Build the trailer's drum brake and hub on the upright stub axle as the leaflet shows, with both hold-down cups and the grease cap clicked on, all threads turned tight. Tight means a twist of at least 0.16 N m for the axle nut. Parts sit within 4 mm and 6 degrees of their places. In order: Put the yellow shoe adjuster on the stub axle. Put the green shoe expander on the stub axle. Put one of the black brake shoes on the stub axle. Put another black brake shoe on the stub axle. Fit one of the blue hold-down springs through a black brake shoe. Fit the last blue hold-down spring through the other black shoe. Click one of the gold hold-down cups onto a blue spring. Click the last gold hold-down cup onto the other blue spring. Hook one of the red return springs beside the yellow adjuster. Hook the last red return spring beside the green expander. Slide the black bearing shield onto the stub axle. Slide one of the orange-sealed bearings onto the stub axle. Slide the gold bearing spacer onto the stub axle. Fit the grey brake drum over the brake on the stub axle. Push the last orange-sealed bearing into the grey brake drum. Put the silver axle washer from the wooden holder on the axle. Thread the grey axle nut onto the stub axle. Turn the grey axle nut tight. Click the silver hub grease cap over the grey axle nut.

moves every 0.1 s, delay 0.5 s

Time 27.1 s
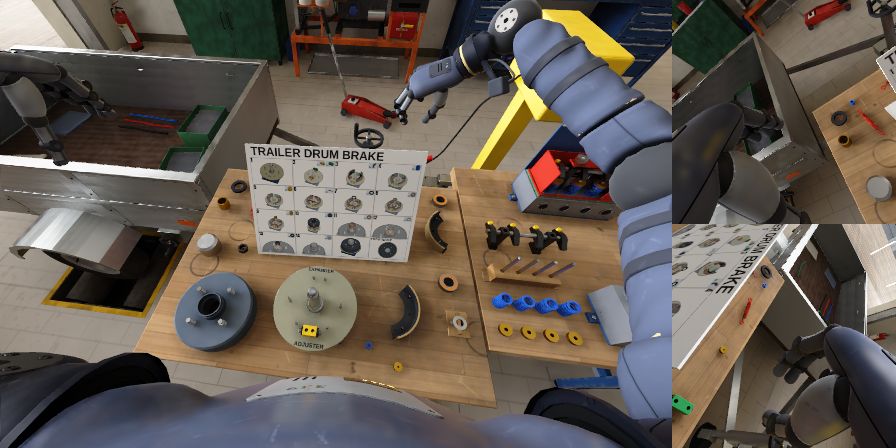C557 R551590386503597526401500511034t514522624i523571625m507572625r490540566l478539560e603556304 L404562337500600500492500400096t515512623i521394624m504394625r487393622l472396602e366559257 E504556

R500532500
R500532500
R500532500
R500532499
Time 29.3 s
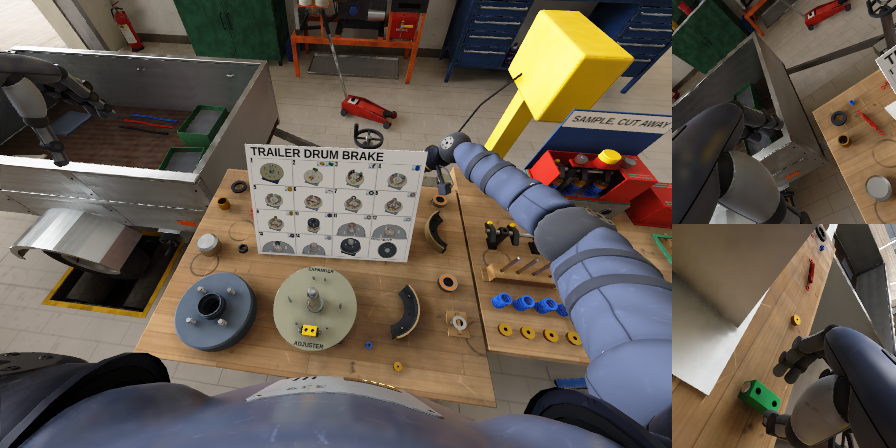C557 R551648386503596526401500511034t514522624i523571625m507572625r490540566l478539560e595584301 L404562337500600500492500400096t515512623i521394624m504394625r487393622l472396602e366559257 E504556

R500504499t500504500i500496500m500495500
R500501500t500504500i500496500m500495500
Rm500495500
Rt500504500i500496500m500495500
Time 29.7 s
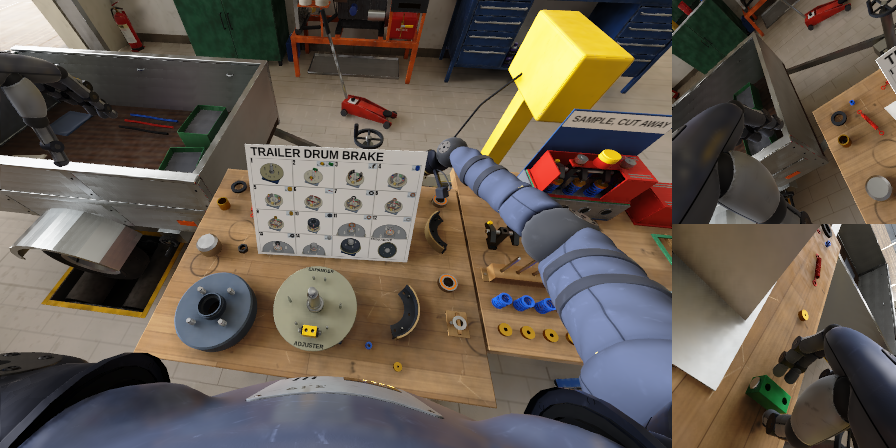C557 R551654387503597526401500510033t514523624i523570625m507571625r490540566l478539560e591586302 L404562337500600500492500400096t515512623i521394624m504394625r487393622l472396602e366559257 E504556

Ri500496500m500498500
Rt500499500i500496500m500501500
Rt500504499i500499500m499497499
Rt501513496i499496498m499493497r500500498l501500498
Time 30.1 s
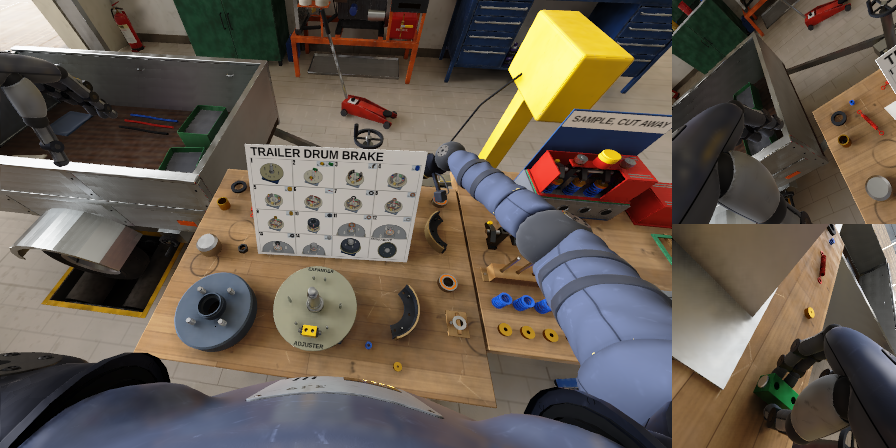C557 R551656387503596526401500510021t515528624i523565625m507565625r490540566l478539560e589587302 L404562337500600500492500400096t515512623i521394624m504394625r487393622l472396602e366559258 E504556

R500497500t502521493i499493497m499489496r500500497l501500497
R500493500t502522493i499491497
R500486500r500500497l501500497
R500479499t502520493r500500497
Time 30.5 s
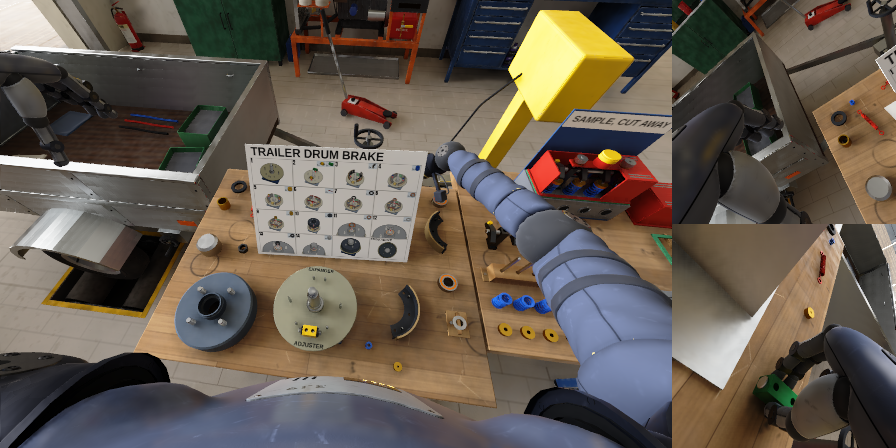C557 R551656387503596526401500510018t515530625i524562626m507563626r490540566l478539560e590587302 L404562337500600500492500400096t515512623i521394624m504394625r487393622l472396602e366559258 E504556

R500471499m500489495l501500497e514486502
R500464500r500500497e515482501
R500460500e514481501
R500459500t501519493r500501497l500500498
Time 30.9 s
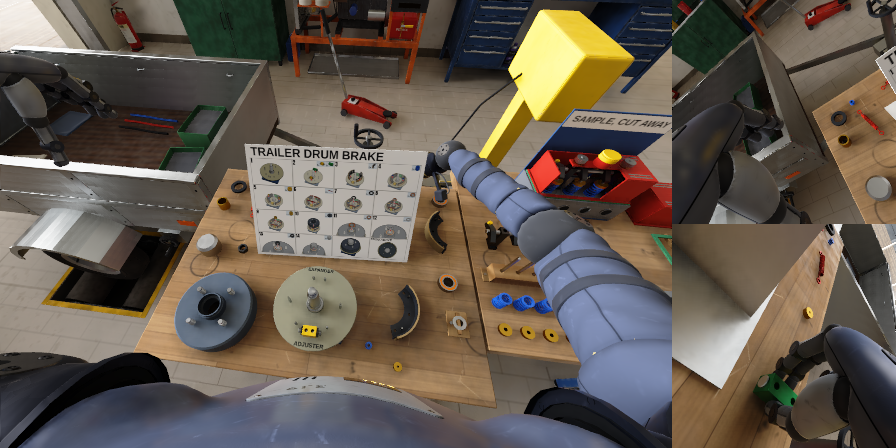C557 R551655387503596526401500510015t515532624i524562625m506561625r490540563l479539557e590587301 L404562337500600500492500400096t515512623i521394624m504394625r487393622l472396602e366559257 E504556

R500459500
R500459500
R500459499r499501498l500501499
R500458500
